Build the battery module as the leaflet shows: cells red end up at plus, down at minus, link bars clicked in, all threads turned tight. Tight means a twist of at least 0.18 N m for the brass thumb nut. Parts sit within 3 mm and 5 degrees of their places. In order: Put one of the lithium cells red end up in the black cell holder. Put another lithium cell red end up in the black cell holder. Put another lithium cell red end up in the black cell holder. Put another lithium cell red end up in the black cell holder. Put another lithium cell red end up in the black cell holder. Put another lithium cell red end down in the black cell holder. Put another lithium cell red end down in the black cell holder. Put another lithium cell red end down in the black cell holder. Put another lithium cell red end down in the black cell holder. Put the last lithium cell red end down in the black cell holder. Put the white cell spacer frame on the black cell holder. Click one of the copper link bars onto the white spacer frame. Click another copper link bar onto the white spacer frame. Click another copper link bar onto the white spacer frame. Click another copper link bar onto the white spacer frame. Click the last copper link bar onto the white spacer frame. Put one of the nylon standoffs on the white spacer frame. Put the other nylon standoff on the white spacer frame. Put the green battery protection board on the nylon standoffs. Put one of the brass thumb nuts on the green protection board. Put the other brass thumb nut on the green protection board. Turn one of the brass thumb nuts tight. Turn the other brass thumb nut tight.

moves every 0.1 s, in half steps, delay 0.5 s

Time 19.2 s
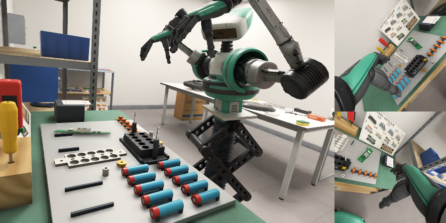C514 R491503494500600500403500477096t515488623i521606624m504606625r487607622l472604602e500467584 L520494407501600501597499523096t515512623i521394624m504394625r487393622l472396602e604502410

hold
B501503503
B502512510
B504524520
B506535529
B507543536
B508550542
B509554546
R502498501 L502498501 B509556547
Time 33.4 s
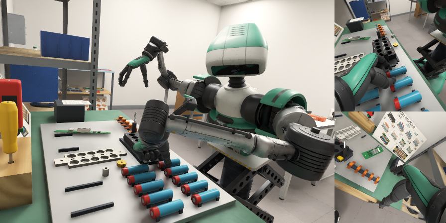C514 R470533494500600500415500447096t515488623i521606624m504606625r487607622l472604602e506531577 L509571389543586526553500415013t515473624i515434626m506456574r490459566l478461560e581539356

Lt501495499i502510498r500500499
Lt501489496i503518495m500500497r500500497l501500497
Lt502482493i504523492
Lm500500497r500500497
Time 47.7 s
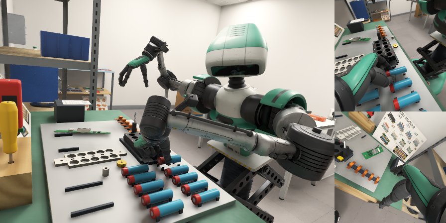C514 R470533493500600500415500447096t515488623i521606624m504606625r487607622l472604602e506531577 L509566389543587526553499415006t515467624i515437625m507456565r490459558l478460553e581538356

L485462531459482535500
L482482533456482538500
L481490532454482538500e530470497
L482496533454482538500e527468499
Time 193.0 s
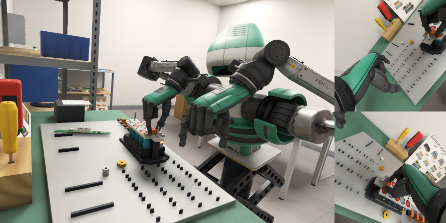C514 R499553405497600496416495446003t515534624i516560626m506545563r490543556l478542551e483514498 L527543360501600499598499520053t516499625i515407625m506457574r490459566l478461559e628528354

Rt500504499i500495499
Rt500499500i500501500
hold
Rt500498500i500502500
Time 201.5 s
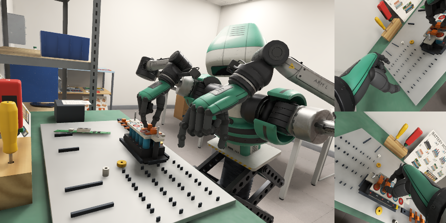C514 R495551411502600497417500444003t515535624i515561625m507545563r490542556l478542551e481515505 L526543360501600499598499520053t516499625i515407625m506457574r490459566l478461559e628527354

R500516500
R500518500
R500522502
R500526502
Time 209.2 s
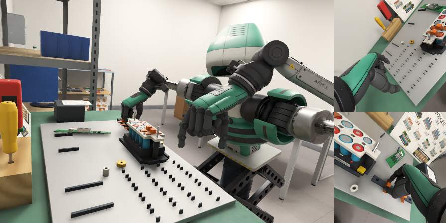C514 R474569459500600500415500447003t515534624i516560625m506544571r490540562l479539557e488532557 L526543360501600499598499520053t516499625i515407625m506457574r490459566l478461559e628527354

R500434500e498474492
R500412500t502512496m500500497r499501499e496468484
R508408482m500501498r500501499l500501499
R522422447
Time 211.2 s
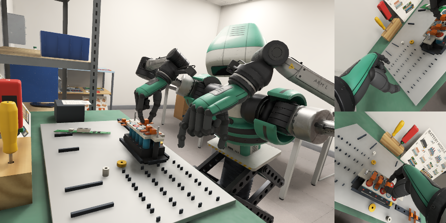C514 R492550417500600500416500445003t516534624i516560625m507545563r490542556l478542551e480515509 L526543360501600499598499520053t516499625i515407625m506457574r490459566l478461559e628527354

hold
R500500500498502500500
R499502502494504501500
R499504502492504502500
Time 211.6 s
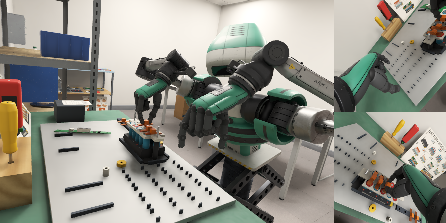C514 R492550417500600500416500445003t516534624i516560625m507545563r490542556l478542551e480515509 L526543360501600499598499520053t516499625i515407625m506457574r490459566l478461559e628527354

R500504502
R500504502
R500506500
R500508500
R500508500
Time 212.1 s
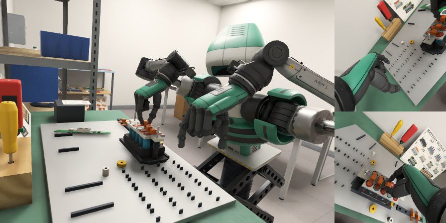C514 R492551417499600497415498447003t516534624i516560625m507545563r490542556l478542551e480516510 L526543360501600499598499520053t516499625i515407625m506457574r490459566l478461559e628527354

R500508500
R500510502
R500514502
R500518500
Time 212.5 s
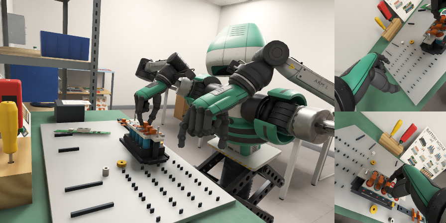C514 R492552417499600497415497447003t516534624i516560625m507545563r490542556l478542551e480517510 L526543360501600499598499520053t516499625i515407625m506457574r490459566l478461559e628527354

R500522500
R500524500
R498528500
R498534500
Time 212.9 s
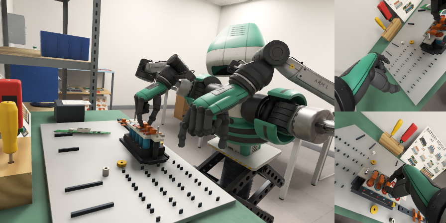C514 R492553417499600496415497447003t516534624i516560625m507545563r490542556l478542551e480517510 L527543360501600499598499520053t516499625i515407625m506457574r490459566l478461559e628527354

R498502499500500500500
R498502499502500500500 L495502497
hold
hold
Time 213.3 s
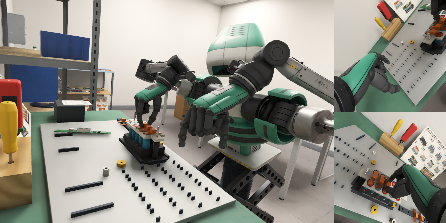C514 R492553417499600495415496447003t516535624i516561625m507545563r490542556l478542551e480518511 L527543360501600499598499520053t516499625i515407625m506457574r490459566l478461559e628527354

hold
L500500500
R500502500502500500500t500510497i501490497r499501500
Rt500505499i500495499r500501500
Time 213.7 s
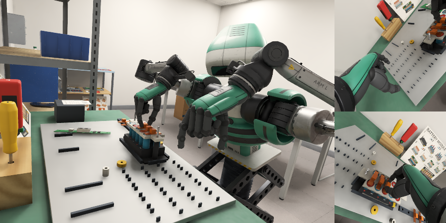C514 R492553417499600495415497447003t516534624i516560625m507545563r490542556l478542551e480518510 L526543360501600499598499520053t516499625i515407625m506457574r490459566l478461559e628527354

Rt500499500i500501500r500499500
Rr500499500
Rt500498500i500502500
Rt500497500i500502500
Rt500495500i500504500
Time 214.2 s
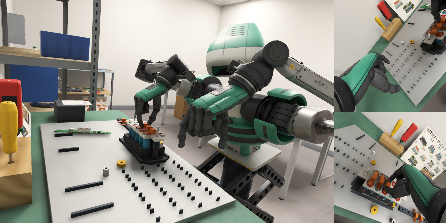C514 R492553417499600496415497447003t516534624i516560625m507545563r490542556l478542551e480518510 L526543360501600499598499520053t516499625i515407625m506457574r490459566l478461559e628527354

Rt500494500i500504500
Ri500504500
Rt500495501i500503500
Rt500496501i500503500
R500486502t500496501
R500466502t500496501
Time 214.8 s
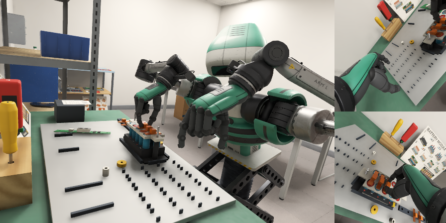C514 R492553417499600496415497447007t516532623i516564625m507545563r490542556l478542551e480518510 L526543360501600499598499520053t516499625i515407625m506457574r490459566l478461559e628527354

R496446509t500499500i499500500m500499503r500500502l500499502
R491434521502500500500t499501500i499499500m500499507r500499503l500499503
R478456551m500498507r500499507l501497504e500486548
R463494582502500500500r500499506l501499505e495508588
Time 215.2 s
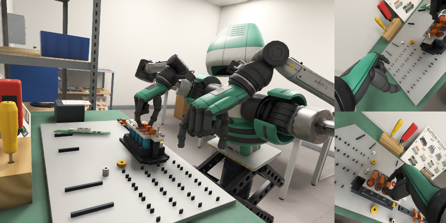C514 R492553417499600496415497447013t516528624i516567625m507545563r490542556l478542551e480517510 L526543360501600499598499520053t516499625i515407625m506457574r490459566l478461559e628527354

R453520600504498499500m500499503e496528606
R452528605m500500502r500500502l500500503e504536608
R454528602504500499500m500500502r500500502e515536608
R455528600m500501502r500500502l500500502e526536611
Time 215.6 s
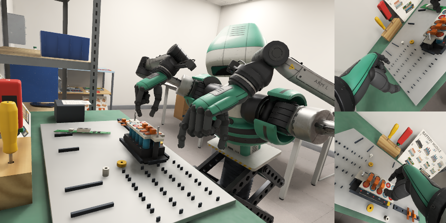C514 R490541420499600497415498447014t515526624i515568625m507544568r490541559l478541553e480514515 L526543360501600499598499520053t516499625i515407625m506457574r490459566l478461559e628527354

R456530598504500499500e534534603
R459532593e542530593
R467536572504500499500m499501501e537530573
R477546549e531522550
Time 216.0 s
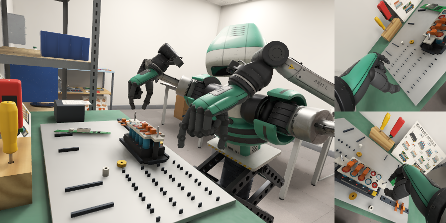C514 R480546442500600499415499447013t515527624i515567625m507542572r490540564l479539558e481521539 L526543360501600499598499520053t516499625i515407625m506457574r490459566l478461559e628527354

R488550526e520520532
R496542509m500500501
R500534502
R500520500
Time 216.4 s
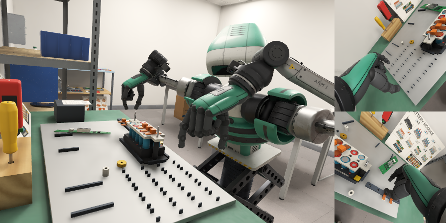C514 R471552462500600500415500447013t515527624i515567625m507543573r490540566l478539559e490528559 L526543360501600499598499520053t516499625i515407625m506457574r490459566l478461559e628527354

R500508500
hold
hold
R502506500
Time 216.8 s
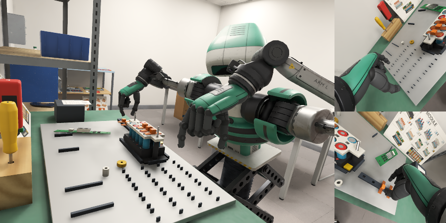C514 R469562467500600501415501447013t515527624i515567625m506543574r490540566l478539559e493531564 L526543360501600499598499520053t516499625i515407625m506457574r490459566l478461559e628527354

R502516500498502500500
R500520500
R500518502
R500514502
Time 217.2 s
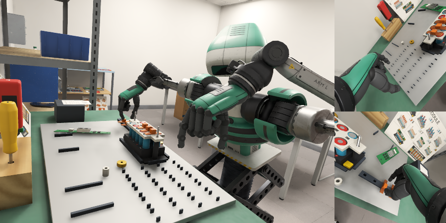C514 R469564467500600501415501447013t515527624i515567625m506543574r490540566l478539559e493531564 L526543360501600499598499520053t516499625i515407625m506457574r490459566l478461559e628527354

R500510500
hold
hold
hold
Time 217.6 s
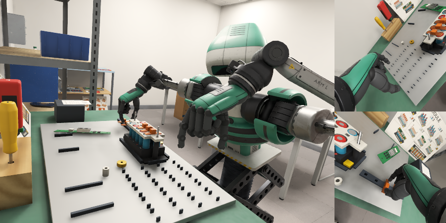C514 R469568467500600501415500447013t515527624i515567625m506543574r490540566l478539559e493533565 L526543360501600499598499520053t516499625i515407625m506457574r490459566l478461559e628527354

Rt500504500i500496500
hold
Rt500504500i500495500
Rt500504500i500495500
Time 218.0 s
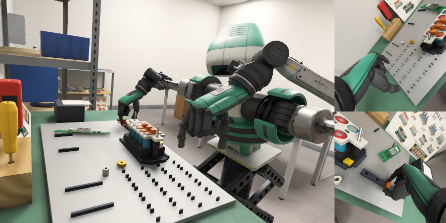C514 R469569467500600501415500447013t515527624i515567625m506543574r490540566l478539559e494533565 L526543360501600499598499520053t516499625i515407625m506457574r490459566l478461559e628527354

Ri500495500
Rt500504500i501495500
Rt500499500i500498500
Rt501504498i501495498m500500499
Rt501509497i502491497m500500497r500500497l501500498
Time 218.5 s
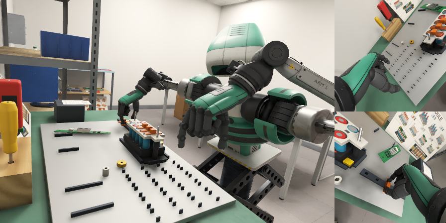C514 R469569467500600500415500447007t515531624i515563626m506543574r490540566l478539559e494533565 L526543360501600499598499520053t516499625i515407625m506457574r490459566l478461559e628527354

Rt501512496i502489496
Rt501511497m500500497r500500497l501500497
R502496500498500500500m500500497r500500497
R502492500m500500497r500500497l501500498
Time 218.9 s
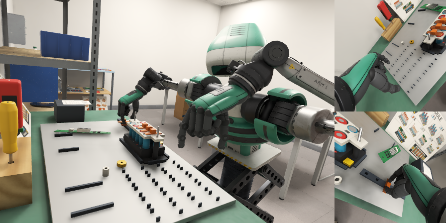C514 R469569467500600500415500447005t515532624i515560626m506543574r490540566l478539559e494533565 L526543360501600499598499520053t516499625i515407625m506457574r490459566l478461559e628527354

R500484500m500500497r500500497l500500498
R500472500
R500458500m500500497r500501497l500500498
R503444495
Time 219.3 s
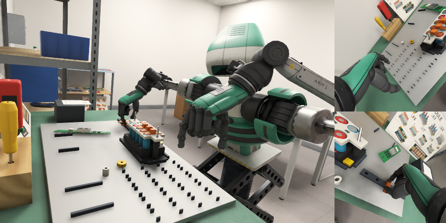C514 R469569467500600500415500447003t515533624i516560625m506544571r490540562l479539556e494533565 L526543360501600499598499520053t516499625i515407625m506457574r490459566l478461559e628527354

R505430486500498500500m500500497r500501498l500501498
R514430466
R529440433m500500497r499501498l500501498e458460424
R538452412e456456406
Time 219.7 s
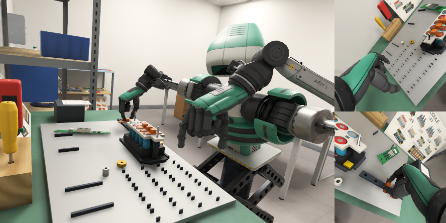C514 R469563467500600500415500447003t515533624i516560625m506544568r490540559l479540554e493532565 L526543360501600499598499520053t516499625i515407625m506457574r490459566l478461559e628527354

R542460403502498500500e461458394
R544464402m500501499r500502499l500501499e471460392
R544464402e481462393
R542470405498498500500e494466401
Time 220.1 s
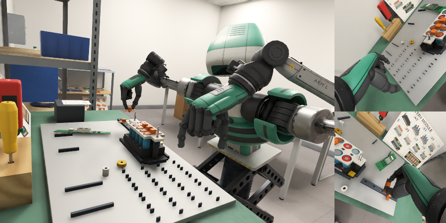C514 R472549459500600499415500447003t515533624i516560625m506544564r490541557l478541552e487526554 L526543360501600499598499520053t516499625i515407625m506457574r490459566l478461559e628527354

R540478412
R530502431
R518534458
R508550484
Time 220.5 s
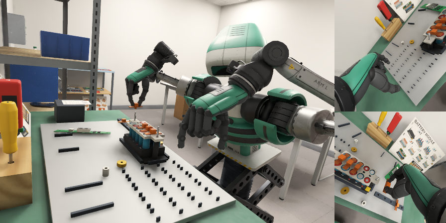C514 R481541438500600501416501446004t515533624i516560625m506545563r490543556l478542551e480517531 L526543360501600499598499520053t516499625i515407625m506457574r490459566l478461559e628527354

R501548498
R500536502
R500520502
R500508500
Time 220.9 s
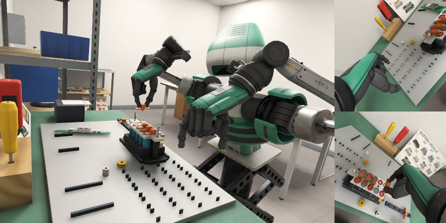C514 R488542423500600501416500445004t515533624i516560625m506545562r490543556l478542551e480514515 L527543360501600499598499520053t516499625i515407625m506457574r490459566l478461559e628527354

R500504500
hold
hold
hold
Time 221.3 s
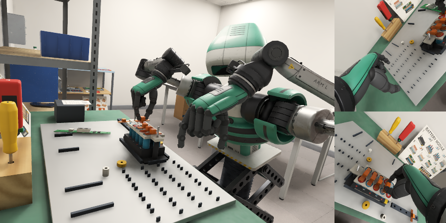C514 R488550422500600500416500445004t515533624i516560625m506545562r490543556l478542551e479518515 L526543360501600499598499520053t516499625i515407625m506457574r490459566l478461559e628527354

R500502502498500499500
R497504503495500497500
R497504503495502497500
R499504502
R500504500e500498506
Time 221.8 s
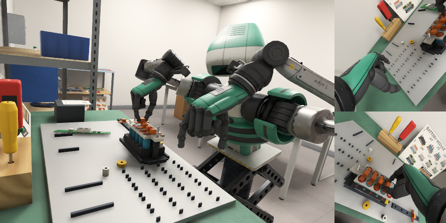C514 R488550422500600500416500445004t515533624i516560625m506545562r490543556l478542551e479518515 L526543360501600499598499520053t516499625i515407625m506457574r490459566l478461559e628527354

R500506500e501494504
R500508500e499500504
R500508502
R500508502
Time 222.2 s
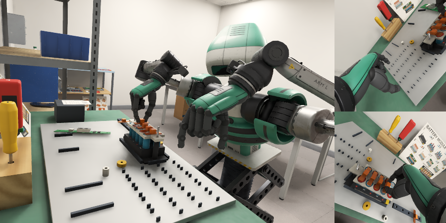C514 R488551422502600497416500446004t515533624i516560625m506545562r490543556l478542551e479519517 L526543360501600499598499520053t516499625i515407625m506457574r490459566l478461559e628527354

R500512500
R500516500
R500520500
R500526500
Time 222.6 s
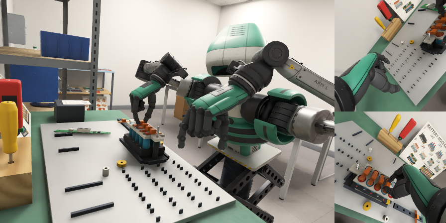C514 R488553422502600497416500446004t515533624i516559625m506545562r490543556l478542551e479519517 L526543360501600499598499520053t516499625i515407625m506457574r490459566l478461559e628527354

R500530500
R500532500
R500536500
R498502499502500500500 L495502497
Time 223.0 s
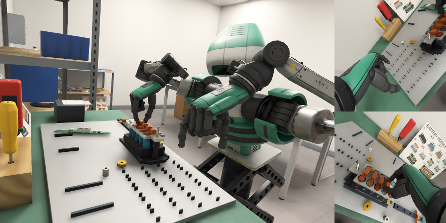C514 R488553422501600496416499446004t515533624i516559625m506545562r490543556l478542551e479519518 L527543360501600499598499520053t516499625i515407625m506457574r490459566l478461559e628527354

hold
hold
hold
R500502500500500500500
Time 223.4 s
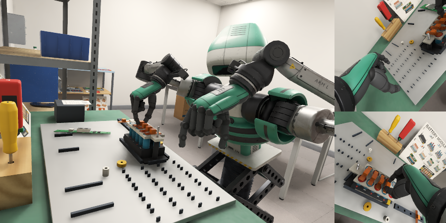C514 R488553422501600495416498446004t515534624i516560625m506545562r490543556l478542551e479520518 L527543361501600499598499520053t516499625i515407625m506457574r490459566l478461559e628527354

L500500500
R500502502t501506499i501495499
R500502502502500500500t500501500i500499500
Rt500499500i500501500
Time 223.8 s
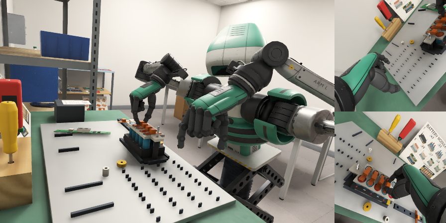C514 R488553422501600496416499446004t515533624i516559625m506545562r490543556l478542551e479520517 L526543360501600499598499520053t516499625i515407625m506457574r490459566l478461559e628527354

Rt500498500i500501500
Rt500498500i500502500
Rt500497500i500503500
Rt500496500i499504500
Rt500495500i499505500
hold
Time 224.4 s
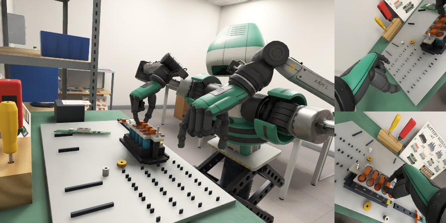C514 R488553422502600497416500446006t516531624i516561625m506545562r490543556l478542551e479520517 L526543360501600499598499520053t516499624i515407625m506457574r490459566l478461559e628527354

R500502500t499496500i499504500
R500492500
R500474500
R497452505t500500501m500499503r500498502l500499502
R494438518m500499506r500499504l500499503
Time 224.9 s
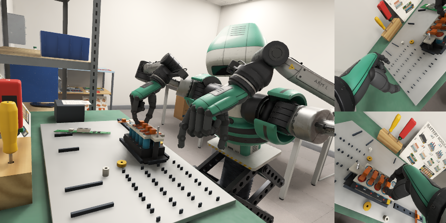C514 R488553422502600497416500446011t516528624i516564625m506545562r490543556l478542551e479520517 L526543360501600499598499520053t516499625i515407625m506457574r490459566l478461559e628527354

R484450541m500500507r500498507l501498506e505482538
R468488570502498500500t500501500i500500501m500500507l501499504
R457522591m500500505r500500504
R453538600502500500500m500499504r500500502l500500502
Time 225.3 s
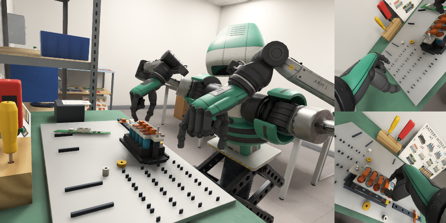C514 R487548423502600497416500446015t515526624i515566625m506545563r490543556l478542551e479518517 L526543360501600499598499520053t516499625i515407625m506457574r490459566l478461559e628527354

R455540600m500500502r500500502
R456540598504500501500m500500502r500500502l500500502e533534607
R457538593r500500502e542530601
R460536588r500499501l501500501e548528591
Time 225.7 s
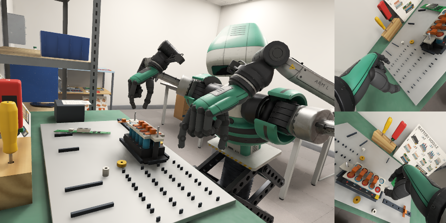C514 R481544436502600497416500445014t515527624i515567626m507544571r490541563l478540556e480519532 L526543360501600499598499520053t516499625i515407625m506457574r490459566l478461559e628527354

R465534581504502499500r500499501e548522575
R468530570l501500501
R476528553l500499501
R486532534
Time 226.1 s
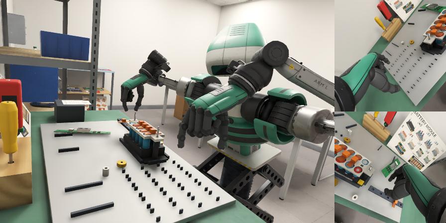C514 R471552458501600499416500445013t515527624i515567626m507543574r490541565l478540558e487527555 L526543360501600499598499520053t516499624i515407625m506457574r490459566l478461559e628527354

R490526519
R496518507
R500508502
R502502500500500502500
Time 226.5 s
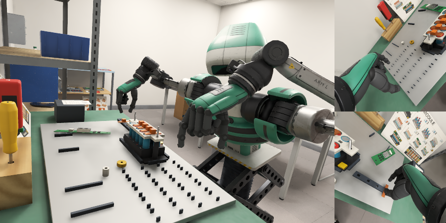C514 R465560473501600500416501446013t515527624i515567626m507543574r490540566l479539559e497531569 L526543360501600499598499520053t516499625i515407625m506457574r490459566l478461559e628527354

hold
hold
R500500500
hold
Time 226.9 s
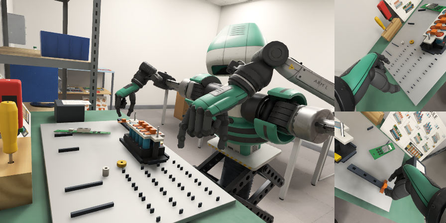C514 R464564476502600501416502446013t515527624i515567626m507543574r490540566l478539560e499533571 L526543360501600499598499520053t516499625i515407625m506457574r490459566l478461559e628527354

R500506500
R500516500498498500500
R500520500
R500520500
R500516500
R500510500
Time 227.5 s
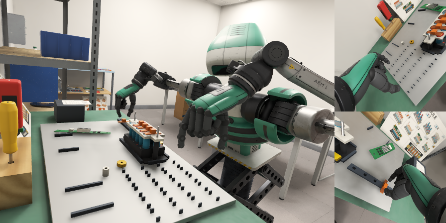C514 R463564476501600501416501446013t515527624i515567626m507543574r490540566l478539560e499533571 L526543360501600499598499520053t516499625i515407625m506457574r490459566l478461559e628527354

R500504500
hold
hold
Rt500505500i500494500
